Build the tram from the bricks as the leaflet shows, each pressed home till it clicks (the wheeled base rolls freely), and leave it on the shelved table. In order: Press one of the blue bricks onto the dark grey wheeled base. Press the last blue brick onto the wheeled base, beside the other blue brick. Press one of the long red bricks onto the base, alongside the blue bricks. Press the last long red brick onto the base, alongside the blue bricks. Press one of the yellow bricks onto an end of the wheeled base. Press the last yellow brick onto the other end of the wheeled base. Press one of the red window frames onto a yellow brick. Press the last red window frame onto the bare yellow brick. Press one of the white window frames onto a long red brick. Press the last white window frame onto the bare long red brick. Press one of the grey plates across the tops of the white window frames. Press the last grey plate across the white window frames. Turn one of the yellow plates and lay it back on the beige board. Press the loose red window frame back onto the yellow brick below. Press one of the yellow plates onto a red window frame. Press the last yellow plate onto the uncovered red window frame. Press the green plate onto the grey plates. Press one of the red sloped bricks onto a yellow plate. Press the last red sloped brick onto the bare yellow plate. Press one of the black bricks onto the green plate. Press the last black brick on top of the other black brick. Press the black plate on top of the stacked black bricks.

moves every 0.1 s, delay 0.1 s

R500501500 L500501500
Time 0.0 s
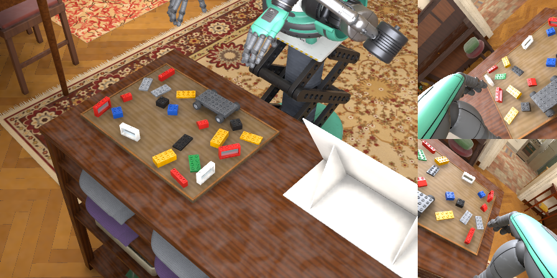C545 R484738629501600501425501434096t515488623i521606624m504606625r487607622l472604602e470718719 L534721554500600500575500567096t515512623i521394624m504394625r487393622l472396602e624720559

Lm500502500
Li498500500m500519499r500511501l500502501
Li496500500m500544485r500542494l502524507
Li495500500m501555462r502563467l506554496
Lm502540457r503550448l507560468
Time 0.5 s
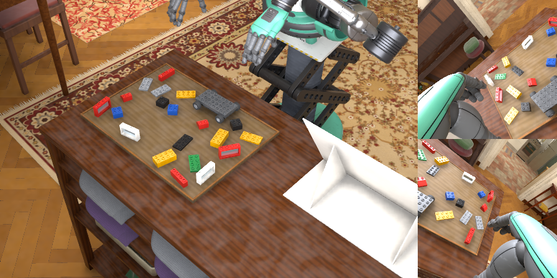C545 R484738629501600501425501434096t515488623i521606624m504606625r487607622l472604602e470718719 L534721554500600500575500567085t515512623i518395624m504429617r487424620l473412608e624720559

Li498500500m502517470l505538455
Lm501504488l501511465
Lm500501494l500500486
Lm500500495r500499495l500499494
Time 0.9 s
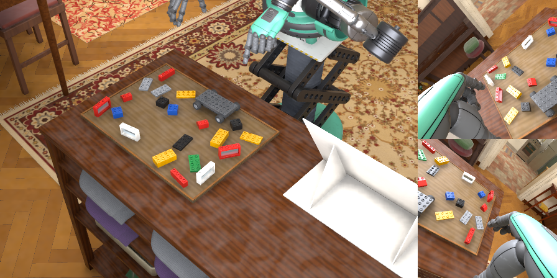C545 R484738629501600501425501434096t515488623i521606624m504606625r487607622l472604602e470718719 L534721554500600500575500566072t515512623i515395624m506457579r490461571l478462564e624720559

Rm500498500
Ri498500500m500481499r500489501l500498501
Ri496500500m500456485r500458494l502476507
Ri495500500m502445462r502437467l506446496
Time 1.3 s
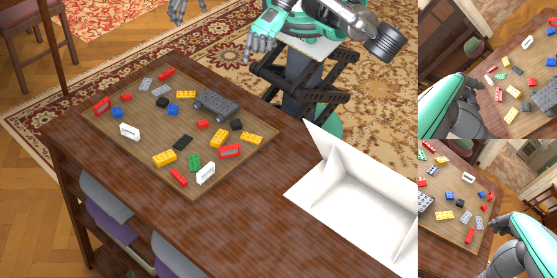C545 R484738629501600501425501434096t515488623i520606624m504593625r487599622l472602603e470718719 L534721554500600500575500566072t515512623i515394624m506457574r490460566l479461560e624720559

Rm502460457r503450448l507440468
Ri498500500m502483470l505462455
Rl501489465
Rm500499494l500500486
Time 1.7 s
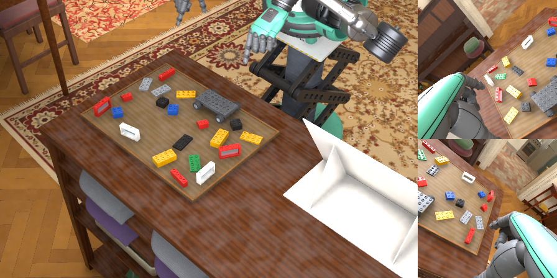C545 R484738629501600501425501434072t515488623i516605624m506544580r490539572l479537570e470718719 L534721554500600500575500566072t515512623i515394624m506457574r490460566l479461560e624720559

Ri500499500m500500495r500501495l500501494
Rt500506501i500494501 L505501499498499499500t500494502i500505502
Rt500511501i500489501 L511501496495498498500t500489502i500511502
Rt500512501i500486498 L519501491492496496500t500489501i500511501
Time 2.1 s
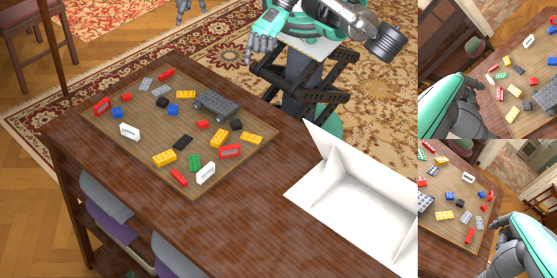C545 R484738629501600501425501434066t515491624i516601625m506543574r490540567l478539560e470718719 L536721553501600498574501567067t515509624i515398625m506457574r490460566l479461560e624720559

Rt500511499i500486492 L527501486488495494500t500490499i500512496
Rt500511493i500486485 L532501484486494493500t500492496i500510491
Rt500513485i500489486 L534501484485493493500t500490490i500512484
Rt500510484i501490491 L534502484485493494500t501488483i501511486
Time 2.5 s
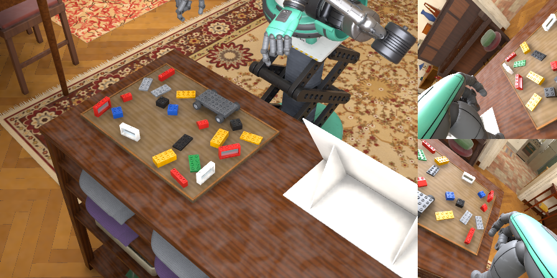C545 R484738629501600501425501434036t516510617i516578611m506543574r490540566l479539560e470718719 L550721545511597477568509573041t516493621i516417616m506457574r490460566l479461560e633722561

Rt501509489i501497497 L533502484484494494500t500490486i501509492
Rt500504495i500497499 L533502484484494494500t500492492i500503498
Rt500503499i500498500 L533502484484494494500t500497497i500502499
Ri500499500 L533502484484494494500t500497499
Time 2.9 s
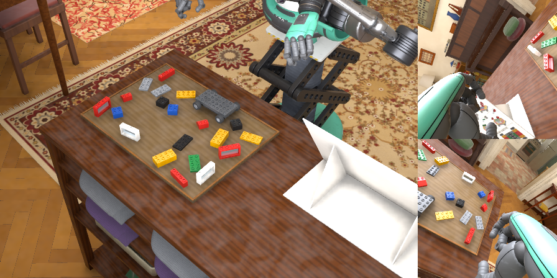C545 R484738629501600501425501434026t516518607i516574608m506543574r490540566l479539560e470718719 L562721538520589459563521575026t516482607i516425608m506457574r490460566l479461560e640725562

Rt501505499i501496499m500500499r500500499l500501499 L533503484484494495500t500498499i500503499m500500499r500500499l500499499
Rt501502500i500499500m501500500 L528503486487495496500t500498500i500501500m500499500r499500500
Rt500502499i500497499m500500499 L521502489490497497500t500498500i500503500m500500499r500500499
Rt500505499i501494498m500500497r500500498l501500498 L513501494494498498500t501500500i500499500m500500501r500500501l501500501
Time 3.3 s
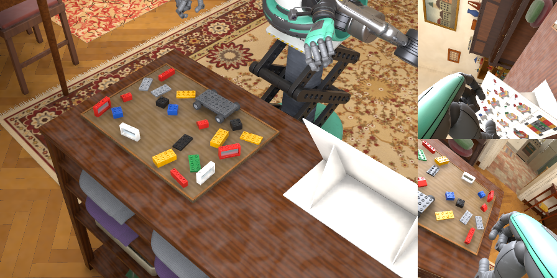C545 R484738629501600501425501434021t517521606i517571607m506544574r490540566l478539559e470718719 L576721531529577443559533574023t516480606i517427607m506456574r490460566l478461559e651730567

Rt500501500i500501500m500500501r500500501l501500501
Rr500500501
Rt500498501m500500502
Lr500500499
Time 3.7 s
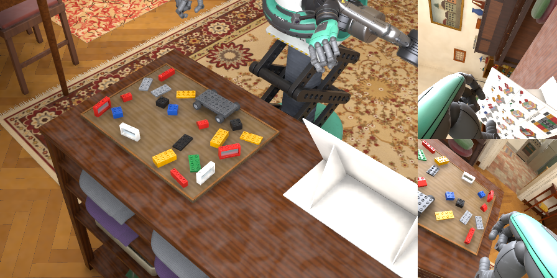C545 R484738629501600501425501434019t517523606i517571607m506543574r490540566l479539560e470718719 L578721530531574440558535573024t517480606i517426607m506456575r490460567l479461560e653732568

Rt500499500 Lt499500500
hold
R501502501 L500502500
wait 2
R500501500
B502500499
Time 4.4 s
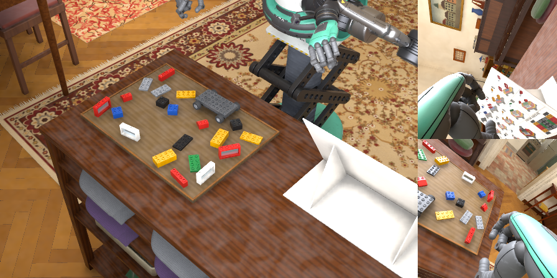C545 R485738629501600501425501434021t516522606i517572607m506543574r490540566l479539560e470718720 L578721529531574440558535573024t516480606i517426607m506456575r490460566l479461560e653732568

B507501496
B515502492
B522502488
B528502485
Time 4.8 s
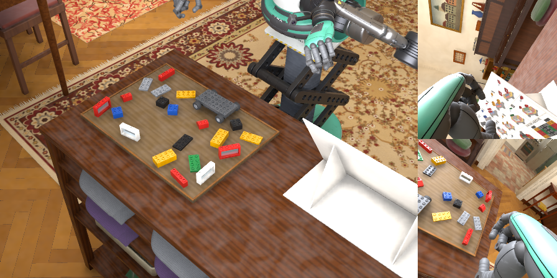C545 R481738628500600500424500435021t516522606i517572607m506543574r490540566l479539560e468718719 L573721527529574440559535572024t516480606i517426607m506456575r490460566l479461560e650732565

B532503483
B534504482
B535504481
B534503481
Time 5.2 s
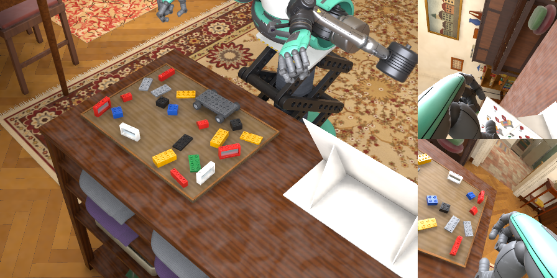C545 R468738623501600501421501439021t516522606i517572607m506543574r490540566l479539560e460718715 L554721517527574438563535569024t516480606i517426607m506456575r490460566l479461560e634732552

L500501500 B532503482
B529502484
B524502487
B517502491
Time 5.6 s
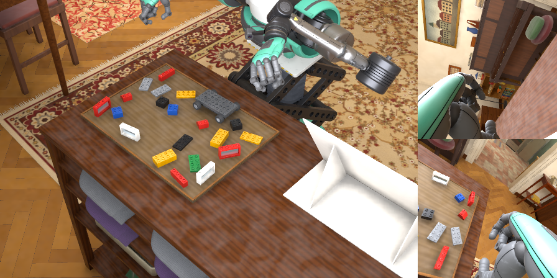C545 R454739620501600501417501444021t516522606i517572607m506543574r490540566l479539560e451718711 L534721509523574437567535566024t516480606i517426607m506456575r490460566l479461560e614732538

B510501494
hold
hold
hold
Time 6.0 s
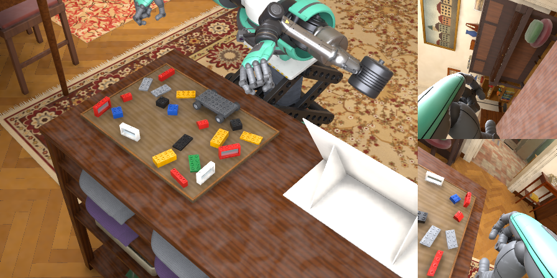C545 R452738619501600500417501444021t516522606i517572607m506543574r490540566l479539560e450718711 L531721508522574437568535565024t516480606i517426607m506456575r490460566l479461560e611732536

hold
hold
hold
hold
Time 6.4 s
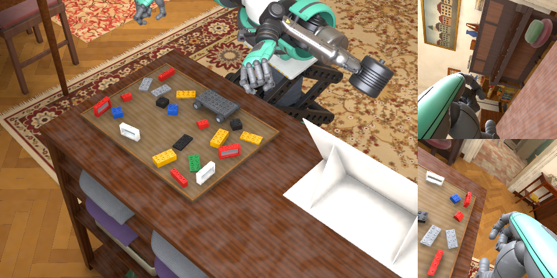C545 R452738619501600501417501444021t516522606i517572607m506543574r490540566l479539560e450718711 L531721508522574437568535565024t516480606i517426607m506456575r490460566l479461560e611732536

hold
R498507495500497500500
R494514489500492500500
R490517482500488500500
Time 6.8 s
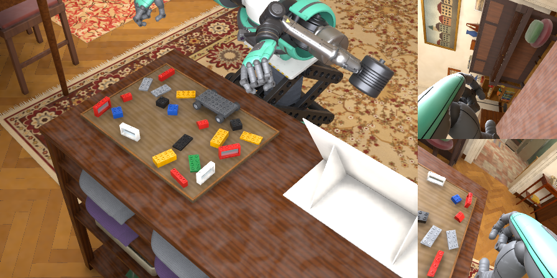C545 R451740618501600501419501442021t516522606i517572607m506543574r490540566l479539560e449719711 L531721508522574437568535565024t516480606i517426607m506456575r490460566l479461560e611732536

R487516476499484500500
R487516473499482500500
R487516473499482501500
R487517474499482501500
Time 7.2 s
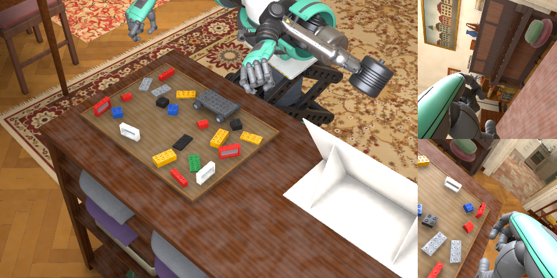C545 R446747608501600501435501424021t516522606i517572607m506543574r490540566l479539560e447724708 L531721508522574437568535565024t516480606i517426607m506456575r490460566l479461560e611732536

R487517474500482500500
R486517473500483500500e497506484
R486518473499483501500
R487518473499482501500
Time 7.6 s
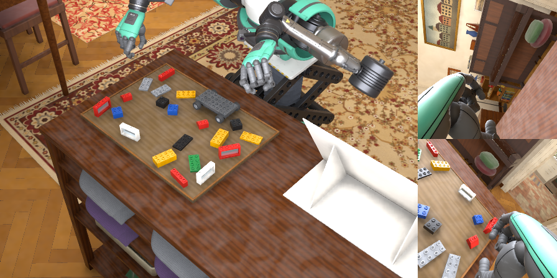C545 R440754596501600501457501410021t516522606i517572607m506543574r490540566l479539560e446728701 L531721508522574437568535565024t516480606i517426607m506456575r490460566l479461560e611732536

R487518474499482500500
R486519474499482500500
R486519474499482500500
R487519473499483501500
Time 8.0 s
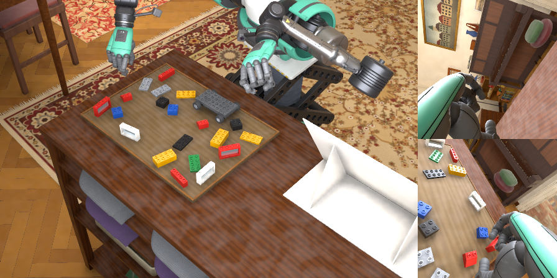C545 R434762585501600501484501401021t516522606i517572607m506543574r490540566l479539560e445733691 L531721508522574437568535565024t516480606i517426607m506456575r490460566l479461560e611732536

R487520473499483501500
R487520474499482501500
R487520474500482501500
R487521476500484501500
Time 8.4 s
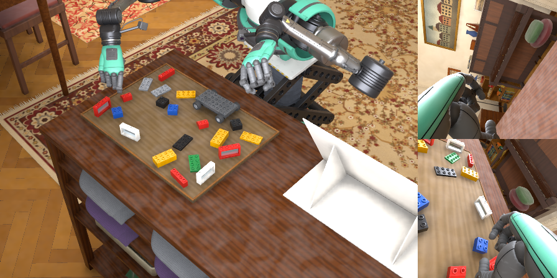C545 R427771571500600501514501401021t516522606i517572607m506543574r490540566l479539560e448739672 L531721508522574437568535565024t516480606i517426607m506456575r490460566l479461560e611732536

R489521479499486501500
R493518487499491501500
R496514494500496501500
R498507499
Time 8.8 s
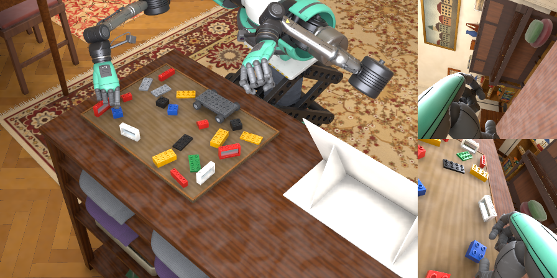C545 R424779565500600500528500404021t516522606i517572607m506543574r490540566l479539560e452741660 L531721508522574437568535565024t516480606i517426607m506456575r490460566l479461560e611732536

hold
hold
R501509499500499500500
R502517498e501503499
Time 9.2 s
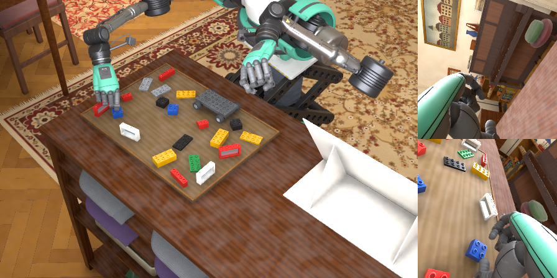C545 R424780565500600500529500404021t516522606i517572607m506543574r490540566l479539560e452742660 L531721508522574437568535565024t516480606i517426607m506456575r490460566l479461560e611732536

R501518499e500503501
R500514500t500503500i500498500
R500510501t501505500i501496500
R500506500i501495500
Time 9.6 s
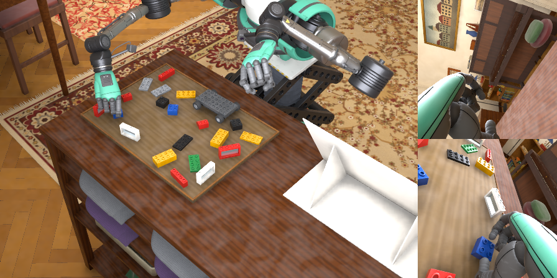C545 R424786565500600500529500404019t517523606i517571607m506543574r490540566l479539560e453744660 L531721508522574437568535565024t516480606i517426607m506456575r490460566l479461560e611732536

Ri500496500
Rt500498500i499500500
Rt500501499i500498499m500500499r500500499l500500499
Rt500502499i501497499m500500497r500500497l500500497
hold
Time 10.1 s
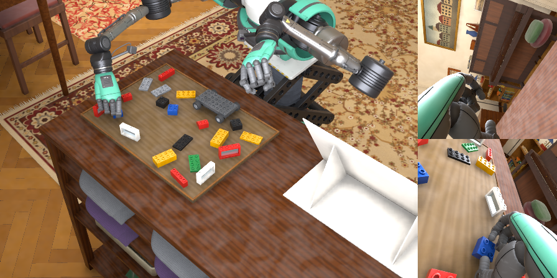C545 R424787565500600500529500404016t517525606i517568607m506543574r490540566l479539559e453744660 L531721508522574437568535565024t516480606i517426607m506456575r490460566l479461560e611732536

Rt500504499i501496499m500500497r500500497l500500497
Rt500504499i500495499m500500497r500500497l500500498
Rt500505499i500494499m500500497r500500497l500500498
Rt500506498i501493498m500500497r500500497l500501498
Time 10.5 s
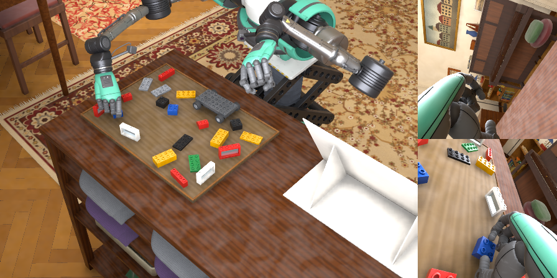C545 R424787565500600500529500404016t517525606i517568607m506544570r490540562l479540556e453744660 L531721508522574437568535565024t516480606i517426607m506456575r490460566l479461560e611732536

hold
Rm500500497r500501497l501501498
hold
R500499501m500500497l500501498
R500496501
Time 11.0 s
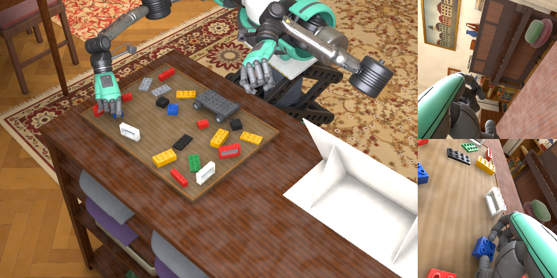C545 R424787565500600500529500404015t517525607i517568608m506544566r491541558l479541553e453744660 L531721508522574437568535565024t516480606i517426607m506456575r490460566l479461560e611732536

R500490500m500501498r499501499l500501498
R501485500
R506483500499501500500
R511484501500504500500r500501499
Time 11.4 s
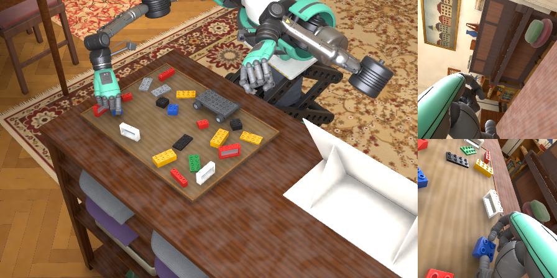C545 R424783565500600500529500404016t517525607i518568608m506544563r490541557l478542551e453743660 L531721508522574437568535565024t516480606i517426607m506456575r490460566l479461560e611732536

R523489501500509500500
R537493501500513500500
R546496502500516500500e491491525
R548496502500517500500e494486519
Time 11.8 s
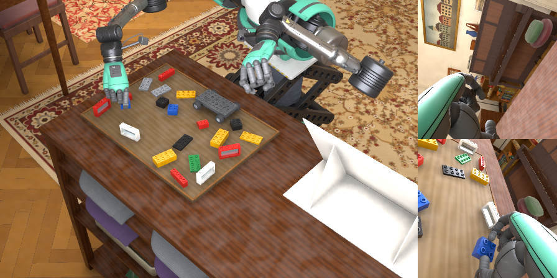C545 R434777565499600500517500402016t517525607i518568608m506545563r490542556l478542551e449741668 L531721508522574437568535565024t516480606i517426607m506456575r490460566l479461560e611732536

R549497503500517499500e496486511
R548498502500518499500e499487504
R548498501500518499500e502486497
R549497502500517499500
